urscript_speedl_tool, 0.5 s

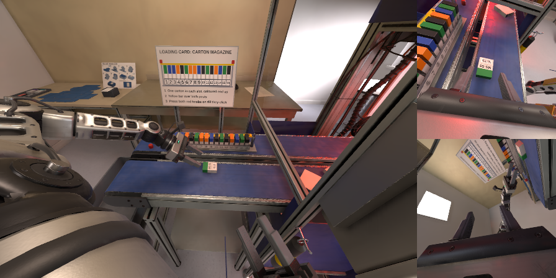R 90 318 111, -41 -26 88, -47 88 4, 57. L -41 410 397, 80 60 -5, -6 0 -100, 56. Base. Head 36 38. Camera 1372, 0 61 79, 100 0 0

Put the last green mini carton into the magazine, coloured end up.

speedl(in_tool([0.000, 0.000, 0.000, 0.00, 0.00, 0.00]), a=5) # right
rq_move(123) # right
speedl(in_tool([-0.008, 0.000, 0.011, 0.00, 0.00, -0.01]), a=5) # left
rq_move(125) # left
set_base([0.000, 0.000, 0.000])
set_head([0.00, 0.00])
